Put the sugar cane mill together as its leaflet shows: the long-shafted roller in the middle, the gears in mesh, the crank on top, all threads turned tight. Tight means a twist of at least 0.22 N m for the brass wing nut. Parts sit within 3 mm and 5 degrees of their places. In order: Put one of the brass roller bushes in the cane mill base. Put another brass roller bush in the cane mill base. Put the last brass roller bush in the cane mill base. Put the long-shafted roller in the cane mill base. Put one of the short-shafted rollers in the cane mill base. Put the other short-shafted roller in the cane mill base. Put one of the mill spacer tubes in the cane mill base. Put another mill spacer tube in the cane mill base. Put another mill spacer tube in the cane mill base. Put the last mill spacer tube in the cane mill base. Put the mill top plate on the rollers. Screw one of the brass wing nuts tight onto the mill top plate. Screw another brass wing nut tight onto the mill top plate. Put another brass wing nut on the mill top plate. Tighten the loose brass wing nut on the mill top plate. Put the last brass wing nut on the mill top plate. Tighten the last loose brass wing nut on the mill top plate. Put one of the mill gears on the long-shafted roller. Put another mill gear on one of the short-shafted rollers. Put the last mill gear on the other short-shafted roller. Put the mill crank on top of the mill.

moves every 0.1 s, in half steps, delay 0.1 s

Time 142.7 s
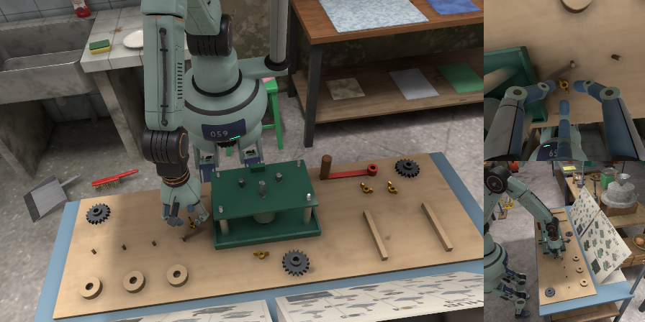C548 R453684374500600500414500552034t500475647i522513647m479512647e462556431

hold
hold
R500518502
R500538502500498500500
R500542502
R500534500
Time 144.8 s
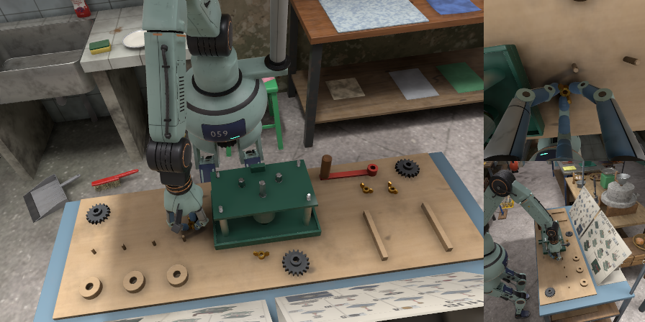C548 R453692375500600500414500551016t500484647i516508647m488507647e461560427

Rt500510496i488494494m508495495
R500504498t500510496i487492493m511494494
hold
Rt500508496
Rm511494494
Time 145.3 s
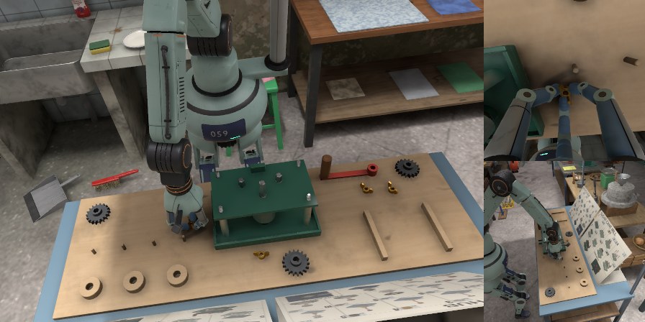C548 R453692374500600500414500551013t500487646i514508646m488507646e461560427

hold
R500500500
R500484500500498500500
R502460502500492500500
R506432506500482500500
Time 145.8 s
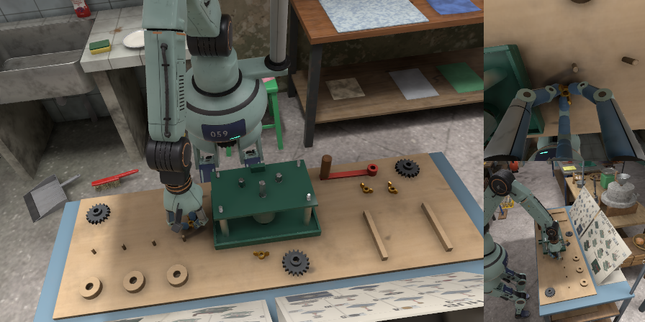C548 R453688374500600500413500549013t500487646i514508646m488507646e461558429

R511414511500470500500
R519402515500452500500
R525398519500436500500
R527412524502430500500
R525436523502434500500
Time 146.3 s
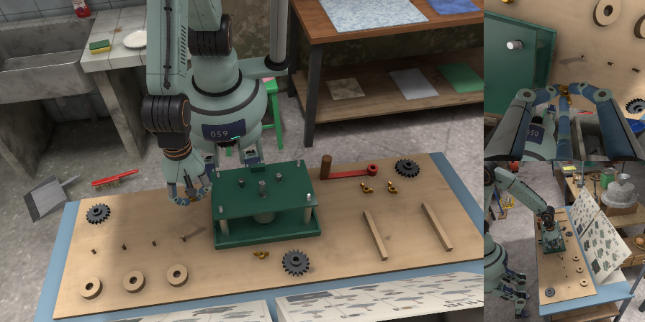C548 R458664379500600499400500503013t500487646i514508646m488507646e465545446

R517460515502450500500
R511478511502464500500
R515480511500458500500
R521478517500446500500
R525480523502434500500
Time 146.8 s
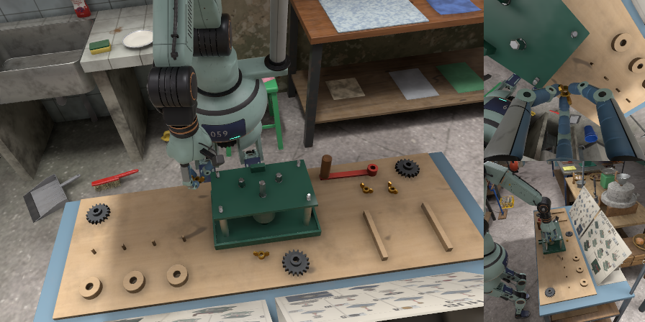C548 R463655383500600499409500458013t500487646i514508646m488507646e467541454

R527488524502428500500
R529498524500422500500
R529506524500424500500
R525512521500434500500
R519514517502450500500
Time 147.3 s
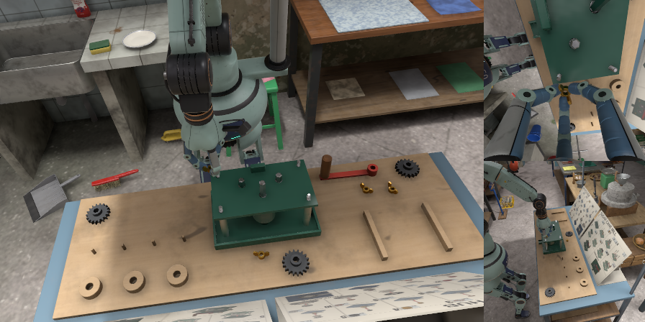C548 R470655389500600500456500410013t500487646i514508646m488507646e468540459

R510508509502472500500
R502502502500492498500
R500500500
Ri488494494m512495494
hold
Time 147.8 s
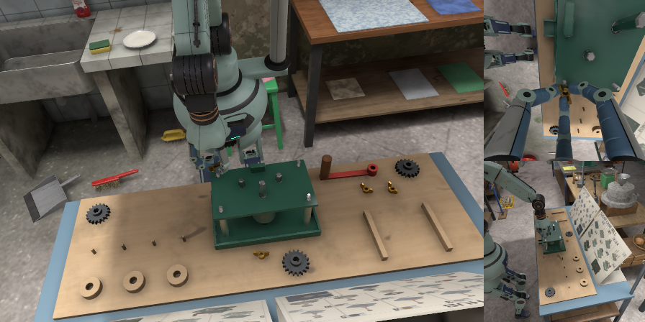C548 R472656390501600500468500405013t500487646i514508646m488507646e469540459

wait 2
R500502500
R500506500
R500510502
R502510502
R502510502
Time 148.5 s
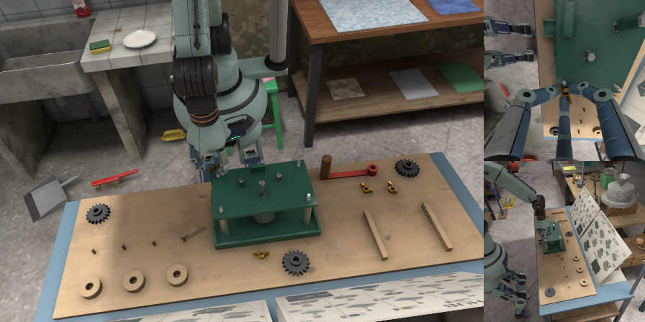C548 R472658391501600500467501405013t500487646i514508646m488507646e469540458

R500510500
R500510500
R500510500
R500510500
R500512500
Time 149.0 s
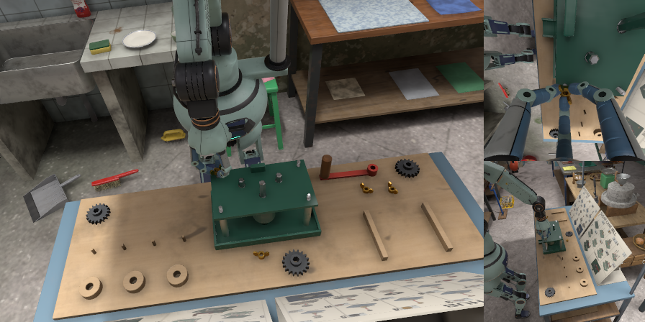C548 R472660391501600500467501405013t500487646i514508646m488507646e469541456

R500512500
R500510500
R500508500
R500500500
hold
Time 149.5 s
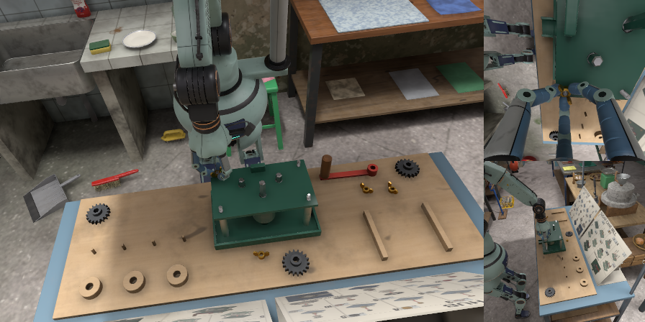C548 R472663391501600500467500405012t500487646i514508646m488507646e469541456

hold
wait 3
R500500496t500506498i491495496m509496496
R498500494t500502499i497498499m503499499
R498498492500500502500t500499500i501501500m499501500
R498498492t500498499i503502500m497502500
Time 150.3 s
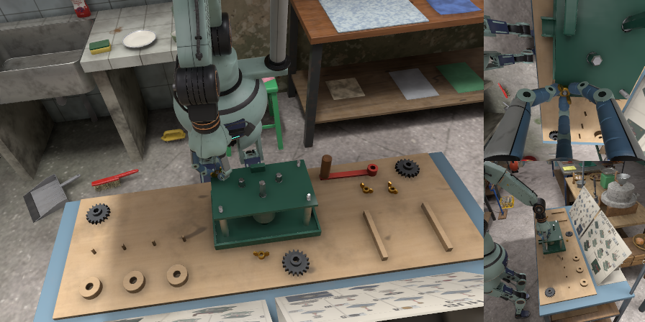C548 R472662391500600501467501405015t500485647i515508647m487506646e469541455

R498498492t500497499i504503500m496504500
R499496490t500486499i512507500m487510500
R500494492t500485499i510506500m485511500
R500494494t500486499m486511500
R500494494t500495500m495503500
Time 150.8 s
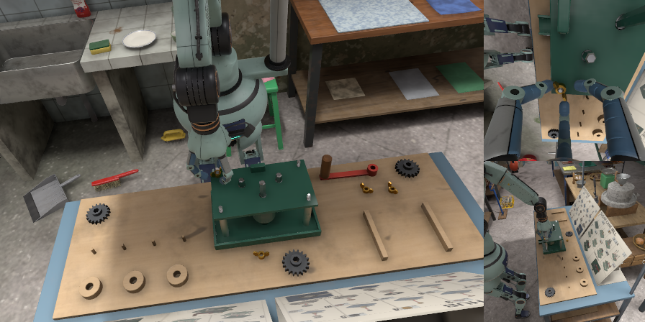C548 R472661389500600500467500405046t500468646i525514646m473516646e469541455

R500494492500500502500t500501500m501499500
R513496483t500504500
R524500471t500503500
R512500461t500503500
R492500458t500503500
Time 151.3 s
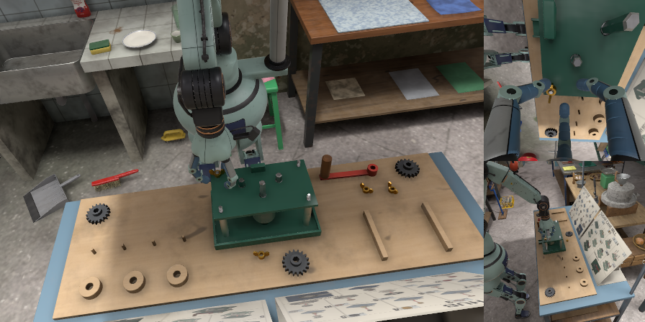C548 R474660383499600501468500405046t500467647i526515646m474515646e470543451

R472500468t500504500
R459500486t500505499
R459500510t500506499
R466502528t500505499
R486502541
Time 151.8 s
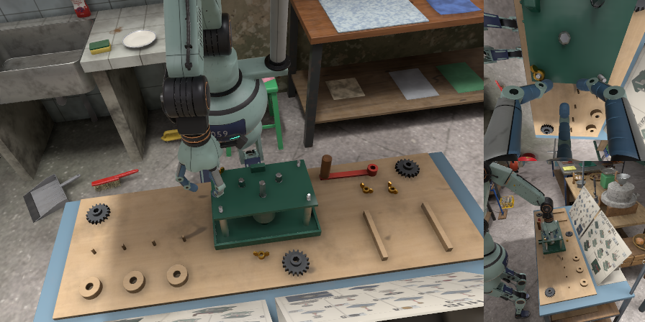C548 R466660381500600500467500406042t500474646i526515646m474515646e467543450

R508502544
R528500534t500496501
R541500514t500494501
R542502492t500492502
R536502472t500491502
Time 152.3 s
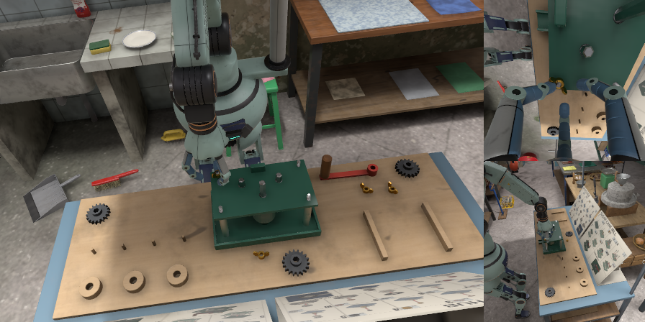C548 R472661387499600500468500405043t500472646i526515646m474515646e469542454

R516500457
R494500456
R472500468
R459500484t500504499
R460500508t500506499
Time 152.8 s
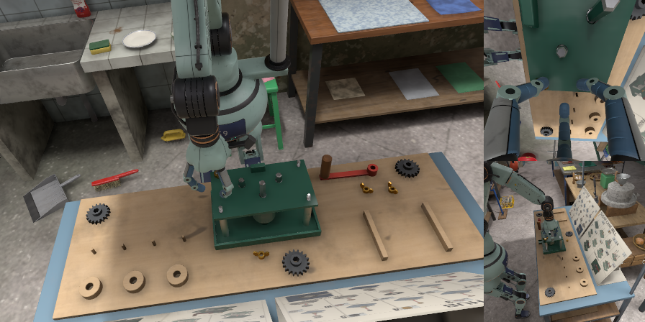C548 R470661379500600500467500406048t500464648i526515646m474515646e469545448

R464502528t500507499
R484502543
R508502544
R528500534
R541500516t500496501
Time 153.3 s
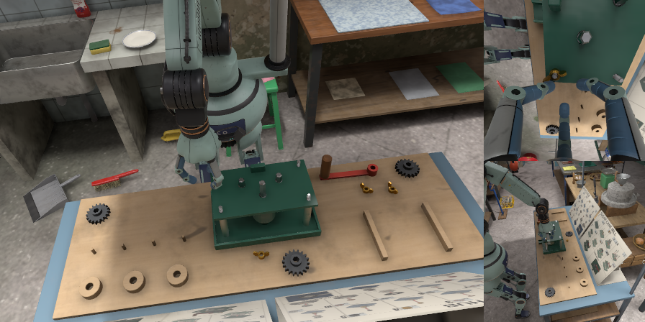C548 R468661387499600500467500405041t500475645i526515646m474515646e468542454

R542502492t500494501
R536502474
R516500459t500496501
R492500456
R472500466t500502500
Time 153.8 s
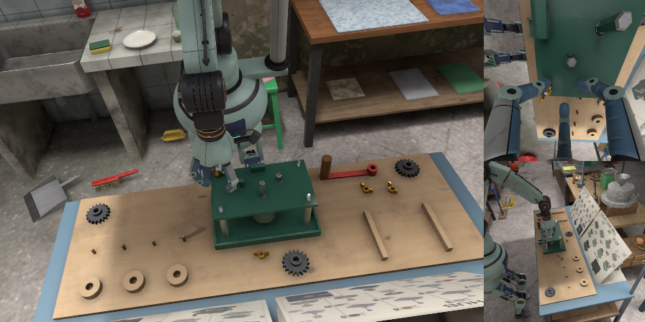C548 R473661381499600501468500405048t500465648i526515646m474515646e470544449

R459502484
R460502508t500506499
R464500528t500506498
R484500543t500504499
R507502546
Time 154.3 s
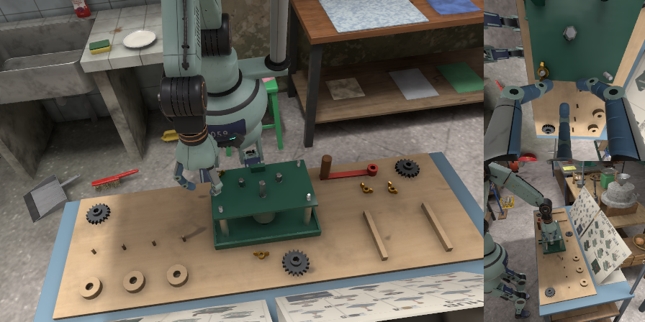C548 R465661383500600500467500406042t500474645i526515646m474515646e467543451

R530502534t500498501
R539500518t500495501
R528500508t500493502
Rt500492502
hold
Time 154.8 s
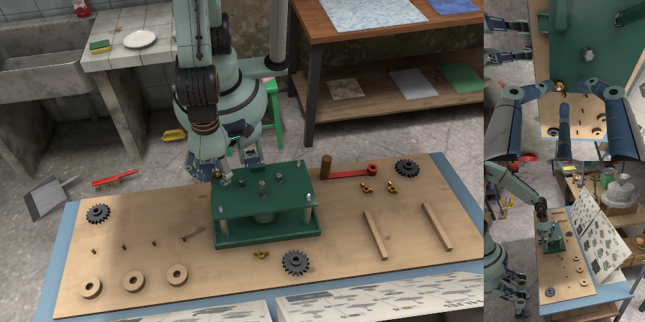C548 R471661388499600500468500405044t500470646i526515646m474515646e469541455

Rt500497501
hold
hold
R515500485
R524500469t500501500
R514502457
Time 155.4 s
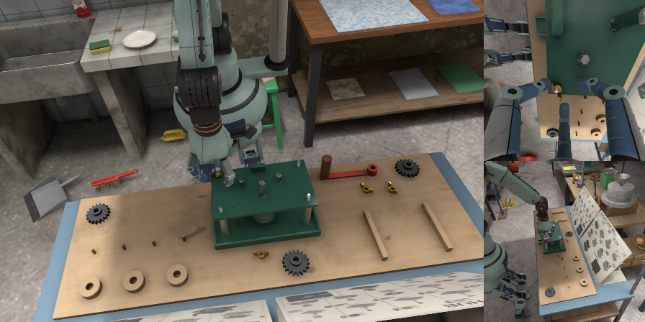C548 R474661385499600500468500405047t500467648i526515646m474515646e470543452

R492502458t500503499
R472500468t500504499
R459500486498500500500t500505498
R458500508t500506498
R466500528t500506498
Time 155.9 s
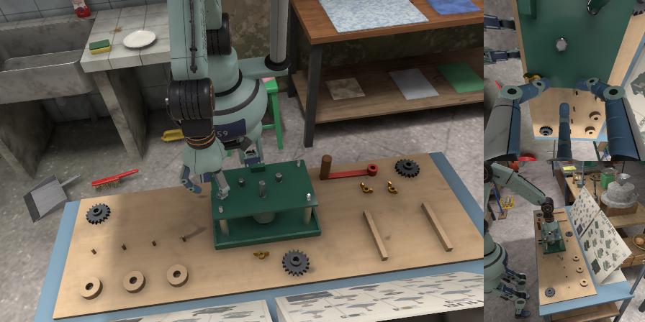C548 R467661379500600500467500405044t500470646i526515646m474515646e468544448

R486500543
R505502546
R528502534t500497501
R539502518t500501502i495497500m504497500
R530504510t500507502i490494500m509494500
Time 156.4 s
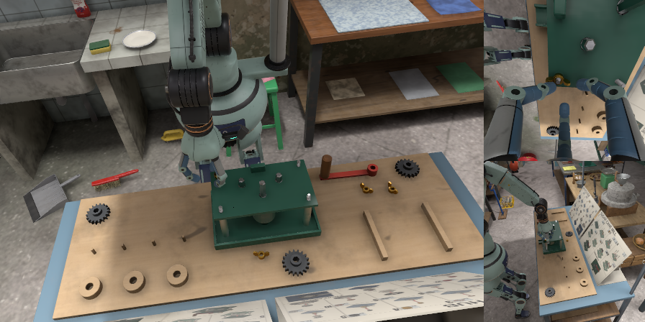C548 R470661388499600500468499405038t500478644i526515646m474515646e469542454

R516506507i490494500m509494500
R510508507t500492502i494497500m509495500
R508510502t500496501i499499498m501500499
R508510502t500501500i495497497m505498497
R504504504t500510498i492496496m507497496
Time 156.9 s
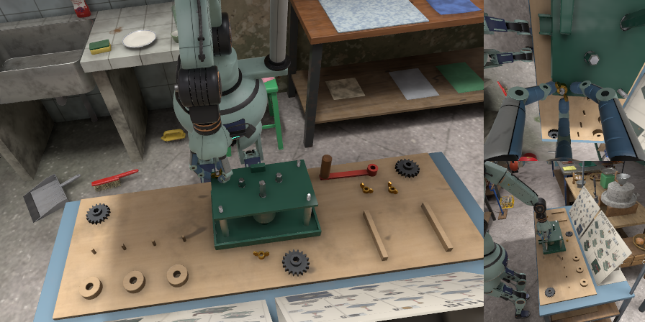C548 R472663390499600500468500405024t500480646i516509645m481510646e469541455

R504502504t500509498i492495497m510495496
R504500502500506500500t500508498i494496498
R502500500500530500500t500506497i495497498m507497497
R502500500500556498500t500506497i495496497m506499498
R502500498500570498500t500506497i494496497
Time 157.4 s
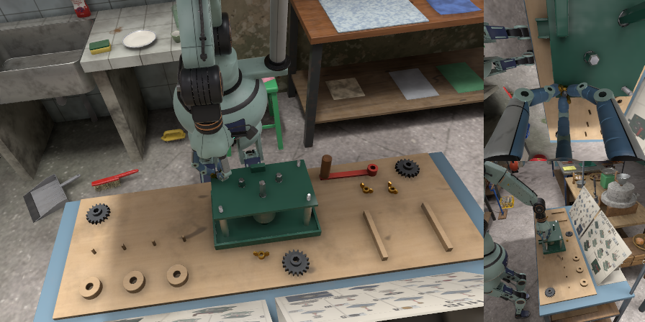C548 R472663391499600500448500414012t500486645i511507644m487506644e469541455

R502500498500574500500t500506498i494495497
R502500498500572500500t500505498i496497498
R500500498500572500500t500503499i499499500m501500500
R500502498500574500500
R500502498500572498500
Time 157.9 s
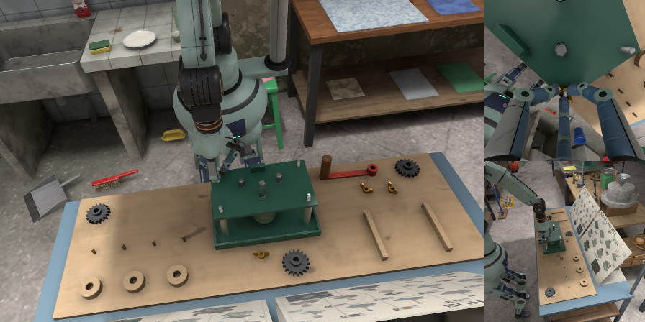C548 R472663391499600500406499466012t500486645i513507644m488507644e469541455

R500502496500572498500
R500502496500572500500
R500502496500572500500
R498502496500574500500
R498502494500574500500
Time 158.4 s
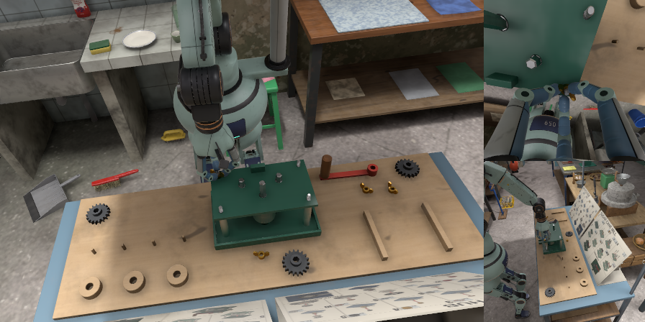C548 R473663391500600501405500531014t500485646i516506645m488507644e469541455

R498502494500574500500
R496502494500574500500
R494502494500572498500
R494502494500554498500
R498500498500494500500
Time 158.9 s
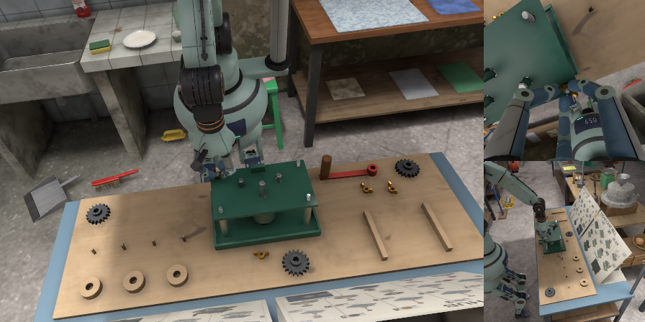C548 R474663391500600501439500580016t500485646i519504645m488507644e469541455

hold
hold
hold
hold
R496500500500496500500i492499498
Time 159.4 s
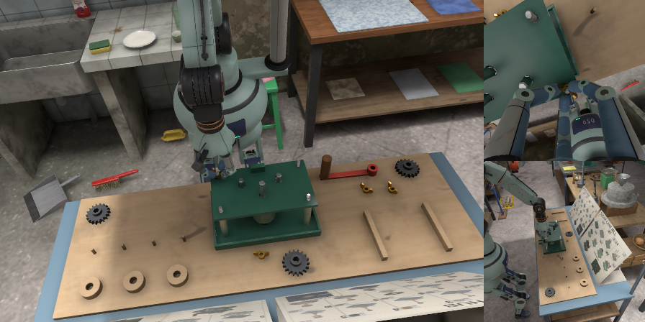C548 R473663391500600501431499572015t500486646i518506645m488507644e469541455

R498500500500488500500t500501499i494500498m499501500
R498498500500486500500t500497500i498502500m496502502
R498498500500486498500t500494501i501504501m494504503
R500498498t500494501i501505502m494503503
R500494498500498500500t500495501i501505501
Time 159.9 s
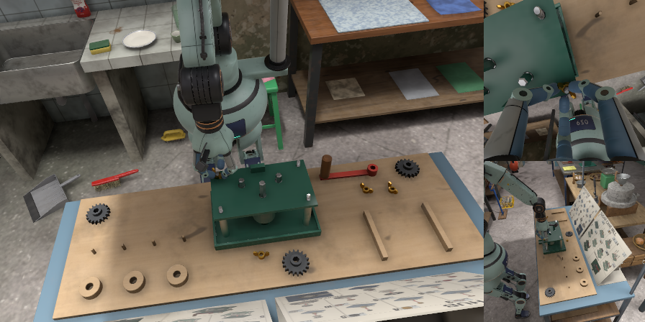C548 R473662391500600501423500564022t500481646i518508646m484509646e469541455

R500480500t500496501
R502464500500498500500i501501500
R504466502500494500500t500499500
R510478501500488500500t500501500
R528482500500470500500
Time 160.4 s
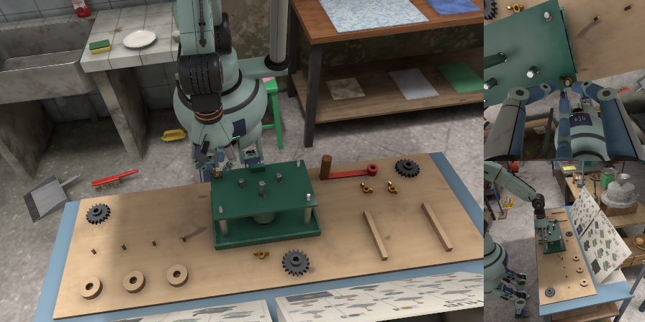C548 R474655391500600500420500560027t500478647i518511647m482510647e469539460

R548482503500450500500
R564486506500432500500
R572492506500422500500t500496500i503502500m496502500
R578498504500416500500
R578504504500416500500m497502500
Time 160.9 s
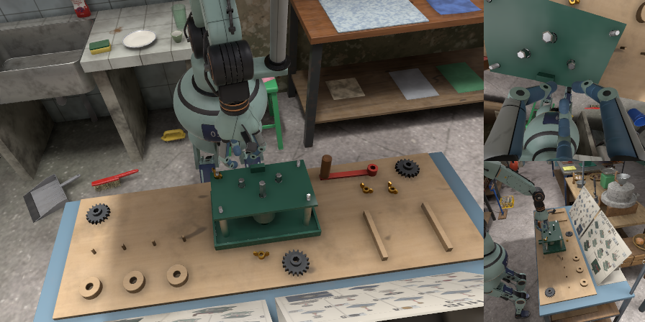C548 R491652392499600500400499500031t500476647i520512647m480511647e473539461

R576508506502418500500
R578506506502416498500i501500500
R578506504500416498500
R578508504500414498500
R578506504500416498500
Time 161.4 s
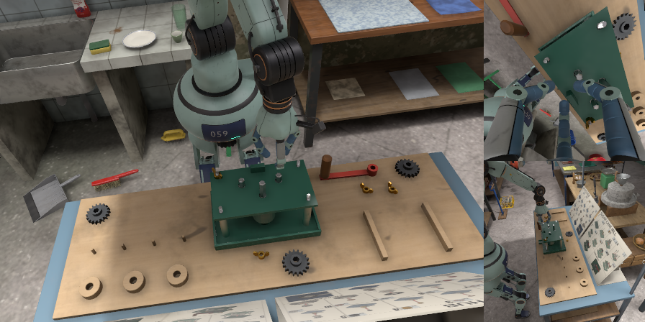C548 R512654394499600500430499429034t500475647i522513647m478512647e479541457

R578508506500416498500
R578512506500414498500
R576516504500416500500
R578522504500416500500
R578530504500416498500
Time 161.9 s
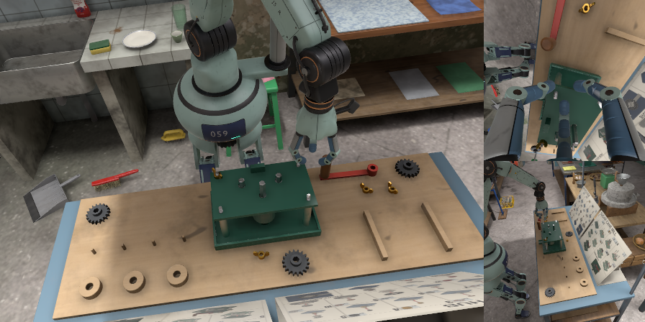C548 R534658395499600500503500400034t500475647i522513647m478512647e489546451

R576540504500416498500
R576548504500416498500
R578560506500416500500
R578568506500416500500
R574568504500420498500
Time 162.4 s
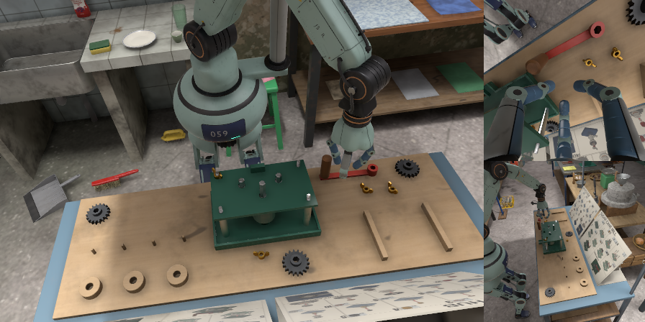C548 R555673396499600500574501432034t500475647i522513647m478512647e505557443

R570564504500424498500
R554550505498440498500
R536534504498460498500
R518516501500480498500
hold
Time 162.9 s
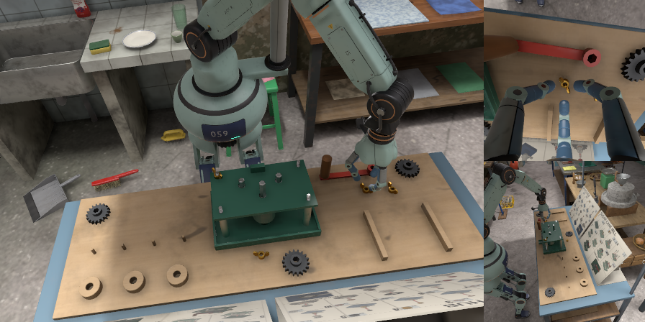C548 R568684397500600500597500474034t500475647i522513647m478512647e515566440

hold
hold
hold
R498518498
R498536496500502500500
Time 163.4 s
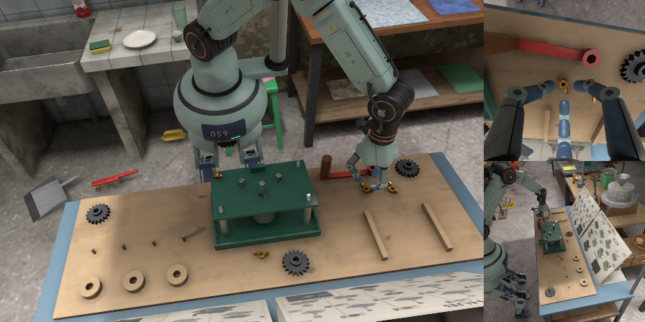C548 R567686397500600500597500474034t500475647i522513647m478512647e515567439

R498542496
R498536498
R500520500
hold
hold
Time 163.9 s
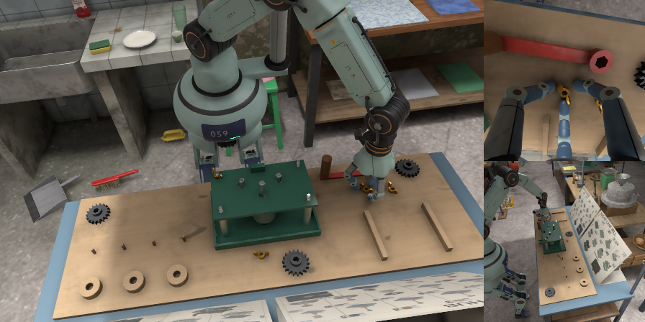C548 R567692396500600500596500473034t500475647i522513647m479512647e517571437

Rt500505500i496498500m505498500
hold
Ri496498500m505497500
Rt500505500i496497500m505497500
Rt500505500i496497500m505497500
Rt500505500i496497500m505497500
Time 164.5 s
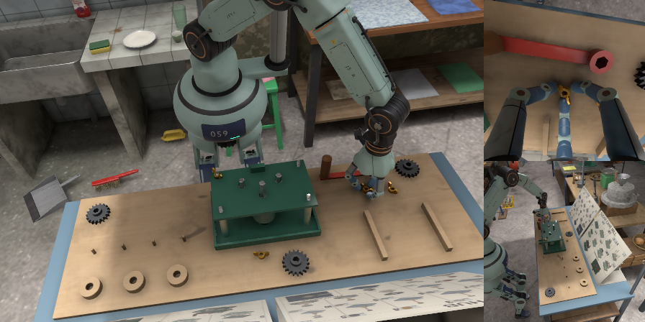C548 R567692396500600500596500473023t500480647i517510647m484509647e517571437

Rt500505500i495498500m505497500
Rt500505500i495498500m505497500
Rt500505500i499500500m501500500
Rt500502499i497499499m503499499
Rt500505497i492496496m508496496
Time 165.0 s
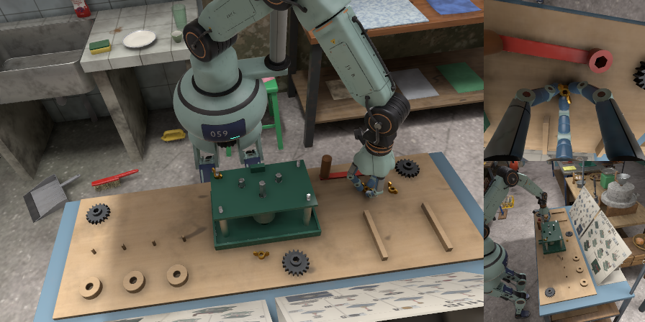C548 R567692396500600500596500473015t500485648i515508648m487507648e517571437

Rt500507495i488493493m512493493
Rt500509496i487493493m513493493
Rt500508496
hold
hold
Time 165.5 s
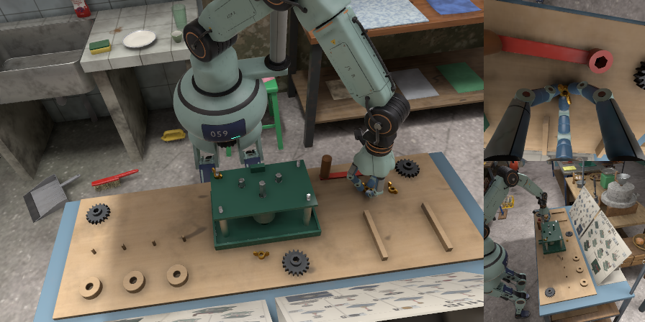C548 R567692396500600500596500473013t500486646i514507646m488506646e517571437

R496494500
R494484500
R490480501
R482480501
R468470500
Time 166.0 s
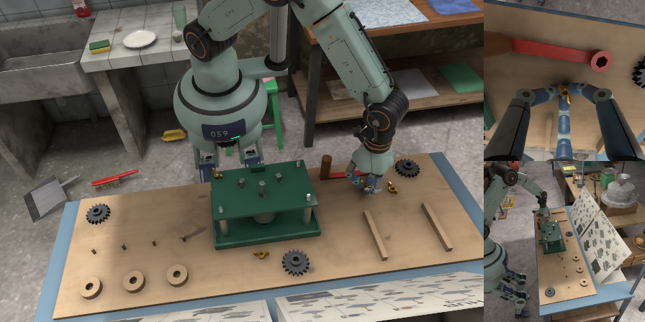C548 R565689396500600500596500473013t500486646i514507646m488506646e515568438

R452458499
R434442500
R424430500
R420422499
R418420501500498502500
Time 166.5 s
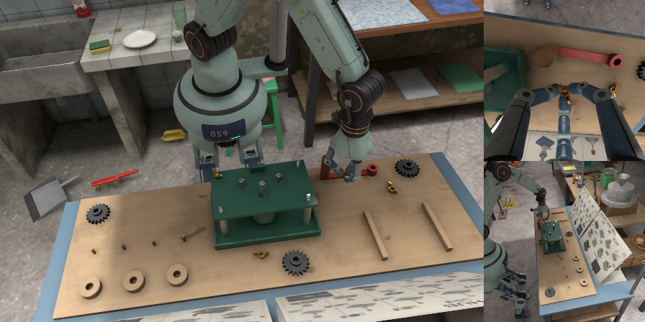C548 R547672396501600500596499473013t500486646i514507646m488506646e500554445

R416420501
R418424499
R420442499
R428464500m512495494
R448490499
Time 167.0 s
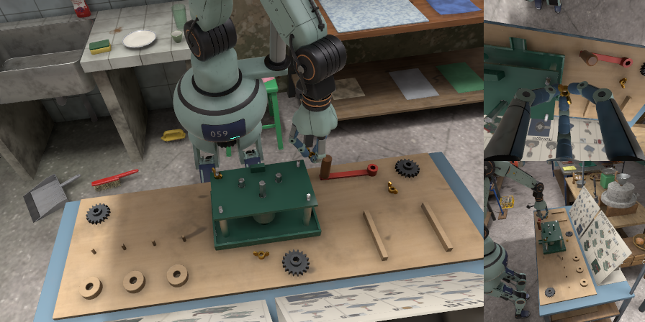C548 R525655397501600499597499474013t500486646i514507646m488506646e484543456

R470506500
R488510501
R498504500
hold
hold
hold
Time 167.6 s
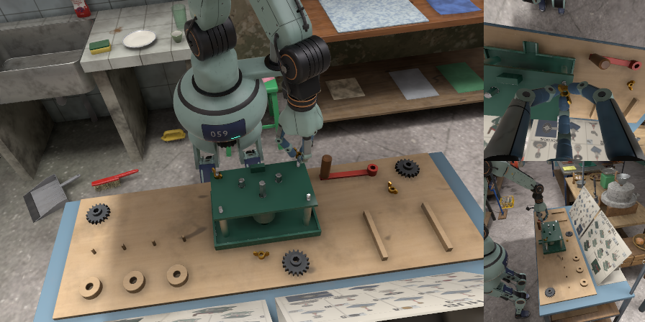C548 R522656397500600500597500474013t500486646i514507646m488507646e482542456

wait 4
R498504498
R498508496
R498510496
R498508496
R498508498
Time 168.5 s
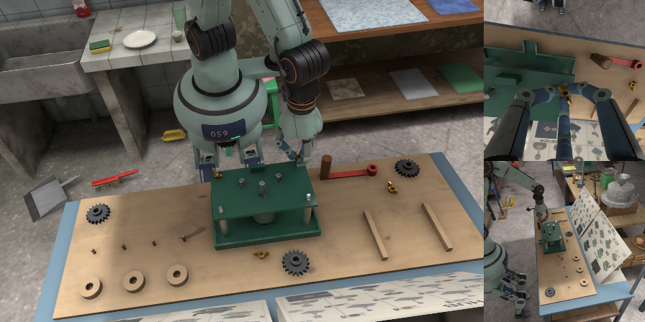C548 R521658396500600500597500474013t500486646i514507646m488507646e483543455

R500510500
R500510500
R500510500
R500512500
R500512500
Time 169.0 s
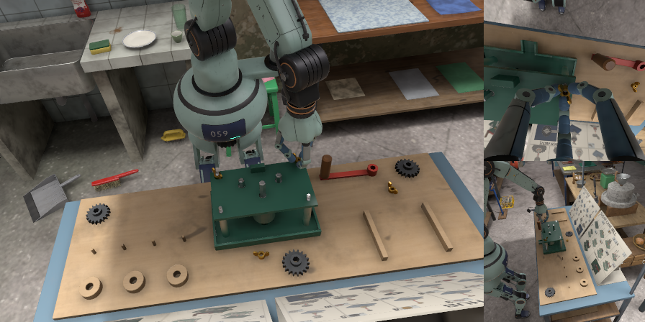C548 R521661396500600500597500474013t500486646i514507646m488507646e484544453

R500510500i487494494m513495494
R500510500
hold
R500500500
hold
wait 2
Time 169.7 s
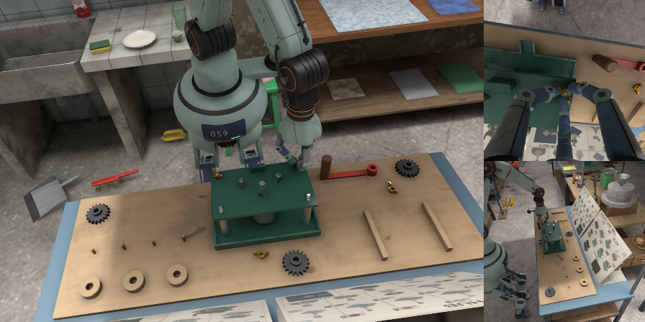C548 R521662396500600500597500474013t500486646i514508647m489507647e484544453

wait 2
R502500498t500505498i490496496m510497496
R504500498t500502500i497498499m503499499
R506500498t500499500i501501500m499501500
R506498498t500497500i503502500m497502500
R506498498t500496499i504503500m496504500
R508496498t500486499i512508500m485510500
R506494498t500485499i510506500m484511499
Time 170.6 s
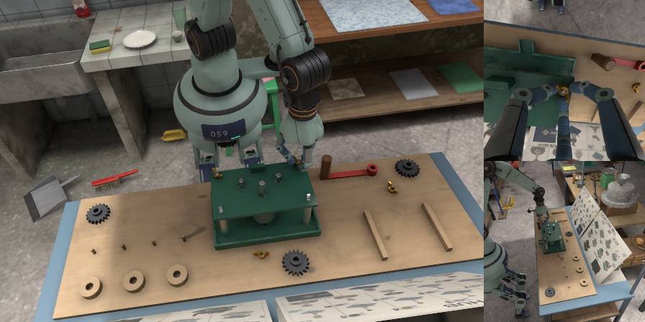C548 R523662396500600500597500474026t500478647i519510647m483509647e485544453

R506494500t500487499i507505500
R504494500t500497500m496503500
R506494502m501499501
R517496513t500503501
R529498524
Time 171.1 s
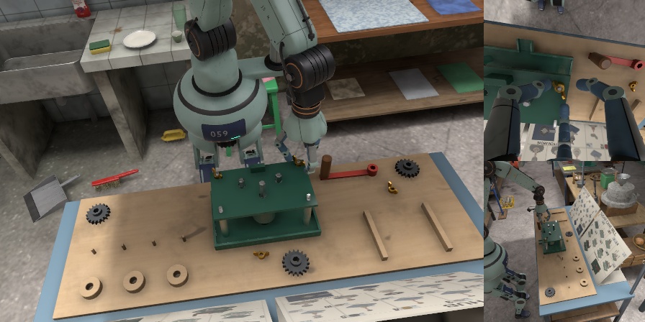C548 R525660397500600500597500474046t500468647i526515647m473516647e485544453

R537500514
R542502496t500503500
R533502476t500504499
R518502461t500505499
R496500456t500506499
